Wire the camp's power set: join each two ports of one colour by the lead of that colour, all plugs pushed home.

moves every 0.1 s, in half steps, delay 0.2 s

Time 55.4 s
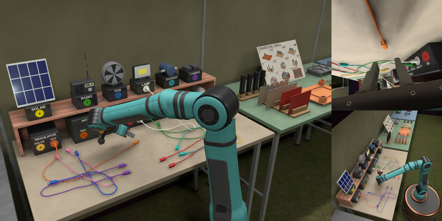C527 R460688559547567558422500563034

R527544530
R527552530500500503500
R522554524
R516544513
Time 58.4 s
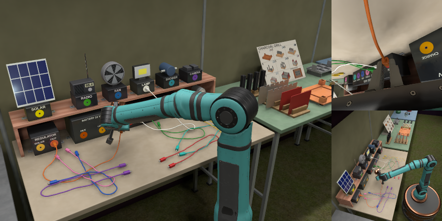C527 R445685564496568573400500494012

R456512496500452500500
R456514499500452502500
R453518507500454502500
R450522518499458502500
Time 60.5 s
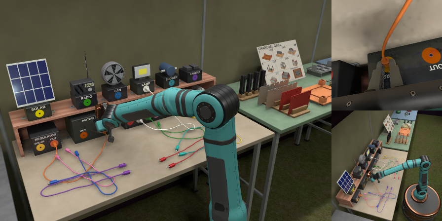C527 R422694579462569562415500448012

R485502524507500504500
hold
R486502522
R491502515504500505500
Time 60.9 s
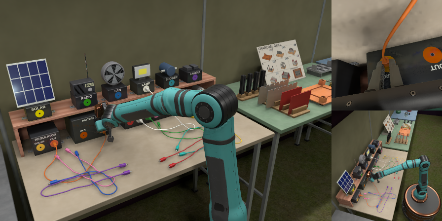C527 R421694580462568563415501447012

R497500508501500503500
R501498503499500502500
R504498498500500500500
hold
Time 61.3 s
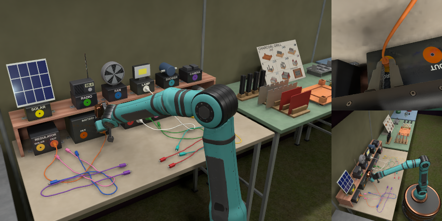C527 R421694580462568562415500447012

hold
R503498499500500500500
hold
hold
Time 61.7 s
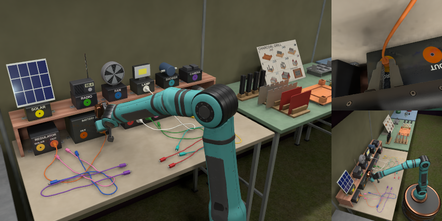C527 R421694580462568562415500447012

hold
R504498498500500500516
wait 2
R501496498
R504492493
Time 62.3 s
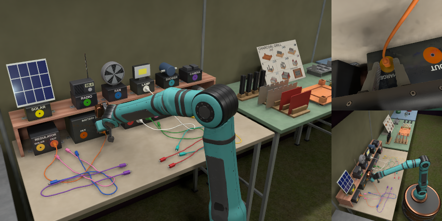C527 R422694580462568562415500447028

R510484485
R525472468500498500500
R540460452500494500500
R555454442500484500506
R568450441500474500500
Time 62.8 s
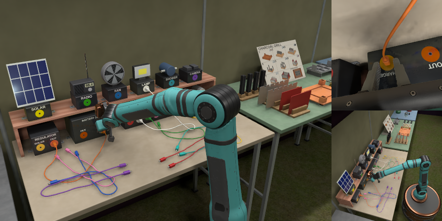C527 R424691575461568562416501446028

R574458446500466500500
R573466454500464500500
R568474460500462500500
R565476467500462500500
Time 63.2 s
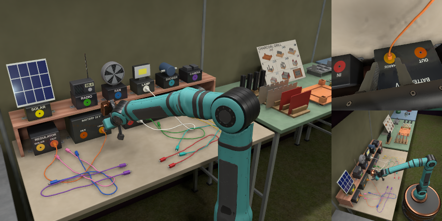C527 R436684566451568554426501433034

R561478471500462500500
R564480470500460500500
R568482469500456500500
R573482468498452501500
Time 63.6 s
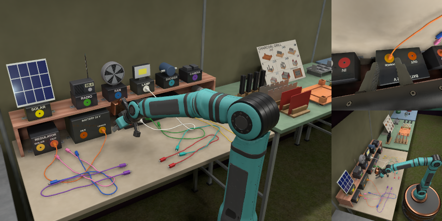C527 R445681562442568544440501420034

R575482466498452501500
R575484466501450502500
R576486463501450502500
R575490465500452500500
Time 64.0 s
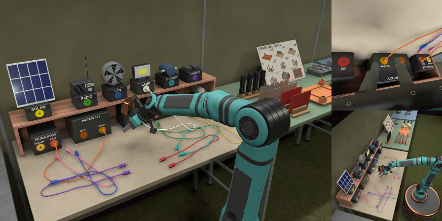C527 R458679557432569527464500407034

R576494465500452500500
R577496465500452498500
R578498466500450498500
R578500466500450498500
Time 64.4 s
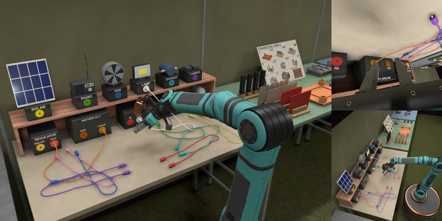C527 R472677550427568505494501400034

R579504465500452498500
R579506465498452500500
R579508464498452500500
R578512465498450498500
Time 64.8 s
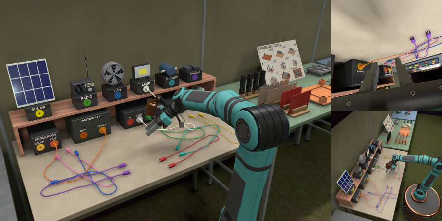C527 R483677545428568487519501402034

R578516465499450498500
R574524464499452497500
R568536463499454497500
R552542465499462497500
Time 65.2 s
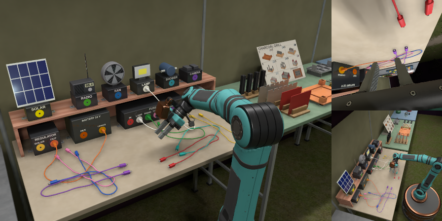C527 R498680539435567465549501413034

R530544472499474497500
R513534482
R503520490
hold
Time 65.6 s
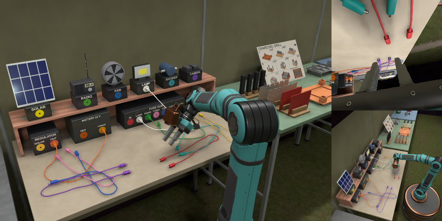C527 R504686534442568455562501422034

hold
hold
R497506495
R490514490500498500500
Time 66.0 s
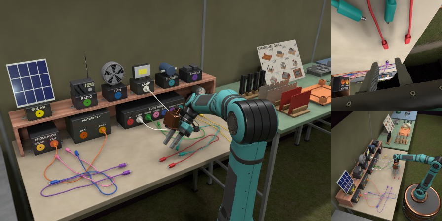C527 R504688534443568454563501423034

R481532479
R473546473497496500500
R472554471
R477554478
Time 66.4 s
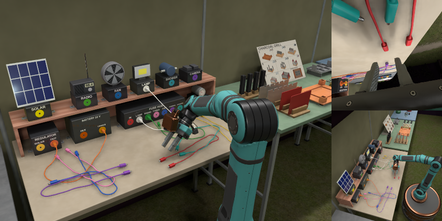C527 R502693531444568453564500423034

R486546486
R494534492
R500520497
R501508498
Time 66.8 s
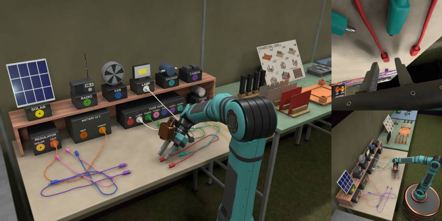C527 R498701528444567452565499424034

hold
R501498498500500500466
hold
hold
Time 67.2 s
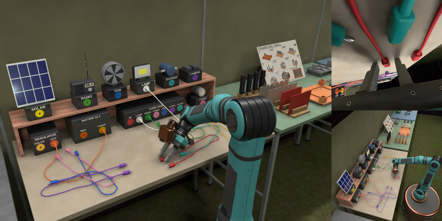C527 R499702528444567452565499424013

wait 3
R501484498
R498466499
R492438501500504500500
R479416503500510500500
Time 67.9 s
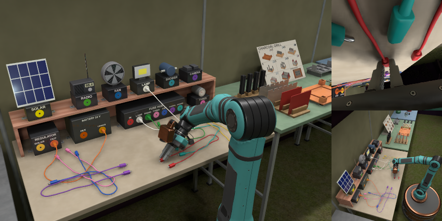C527 R499700528444567452565499424012

R462404507500522500500
R444402511502532501500
R431406515502538501500
R423412517502542501500
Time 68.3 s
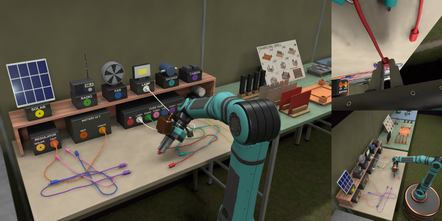C527 R493686530440568458557499418012

R416418519501546503500
R415424518501550503500
R413432518501550503500
R412442519499550502500
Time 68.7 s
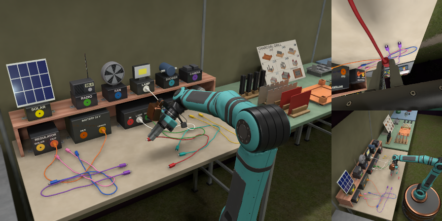C527 R479672533431568474534499406012

R413454521501550502500
R414464521502550500500
R414476521502550500500
R413484521502550500500
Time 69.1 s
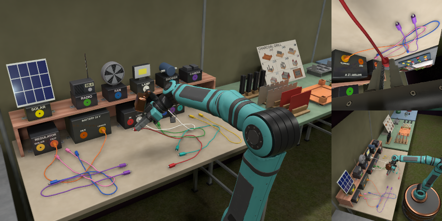C527 R466665536427568492510499400012

R412496521500550500500
R413506521500550502500
R414520522502550502500
R414528520502550501500
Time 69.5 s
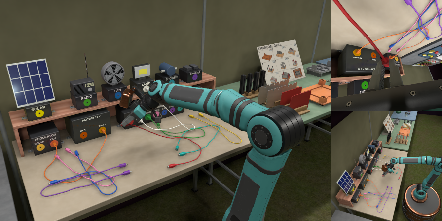C527 R452662540429569513481499402012

R417538517502548499500
R419546517500546500500
R424550517501544502500
R427552516501542502500
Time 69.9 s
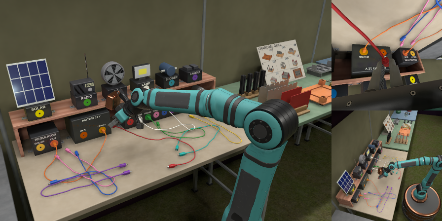C527 R436669544437569535451500413012

R429554516501540502500
R427558519501540502500
R427562525501540502500
R426562532500538500500
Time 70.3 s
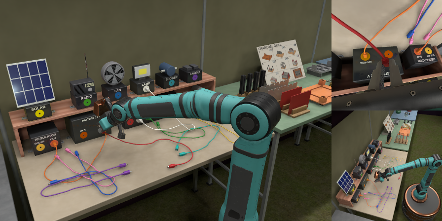C527 R423679547447569550431500427012

R426560540500534500500
R432554550500526500500
R442546554502520501500
R458530549
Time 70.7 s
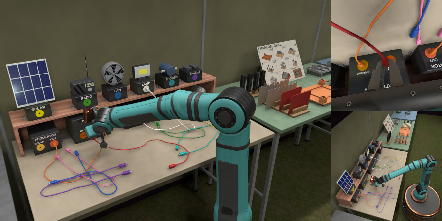C527 R410690554458569559418500442012

R472518539
R485506524
R495502511
hold
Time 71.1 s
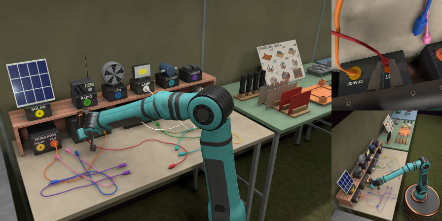C527 R404694561461569561415500447012

hold
hold
R496496507
R493496515502502501500
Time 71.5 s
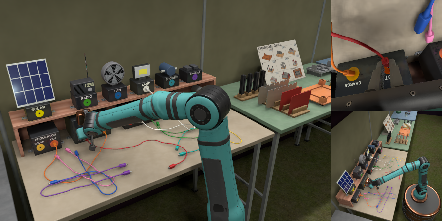C527 R404694561461568561416500447012

R489496521
R489496521
R489496521
R489498521502500501500
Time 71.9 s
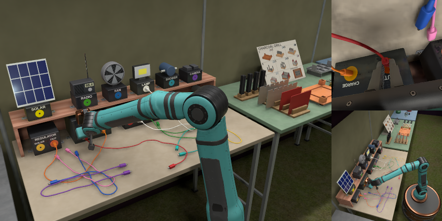C527 R402694564461568562415500447012

R487500525505500503500
R483502527507500504500
R484502526507500504500
R485502524
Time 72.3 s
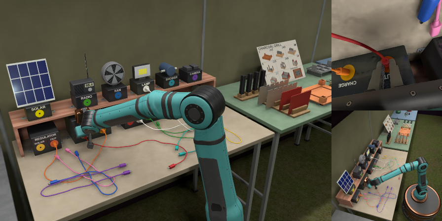C527 R400694567461567563415500447012

hold
R487502520
R492500514502500504500
R497498505501500503500
R500498500500500500500
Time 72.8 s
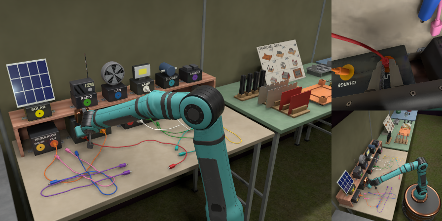C527 R400694567461568563415500447012

R502496497
R504496498500500500500
hold
hold
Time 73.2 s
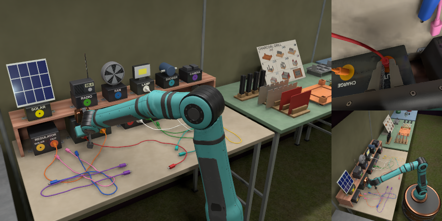C527 R400694567462568563415500447012

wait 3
R505496496
R505494496
hold
hold
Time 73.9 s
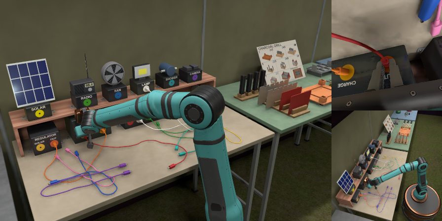C527 R400694567461568563415500447012

R505494496498502499516
hold
hold
R504498498500500500500
R506494494
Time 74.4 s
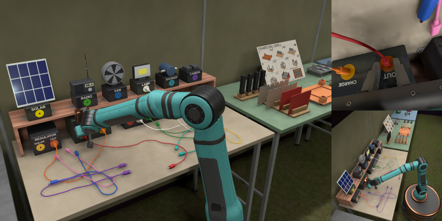C527 R401694566462568562415500448028

R512486484
R526468469
R542454458498498499500
R560440452497496498500
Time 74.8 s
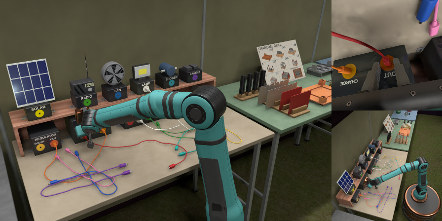C527 R402692564462568562415500448028

R573432454495492497500
R581428457493490496506
R589426462492490495500
R594424464490490493500
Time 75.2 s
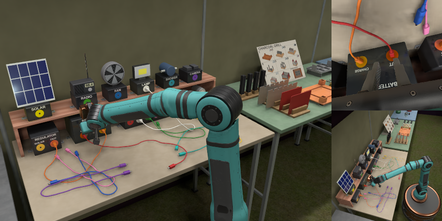C527 R413682557461570559417500445028

R596424466490488493500
R599420467490488493500
R604420470490488493500
R607418469489486491500
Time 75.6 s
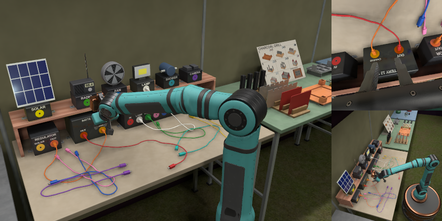C527 R429670551460575553421500439034

R610416470489486491500
R611414470489486491500
R613416471489486491500
R613416470490486491500
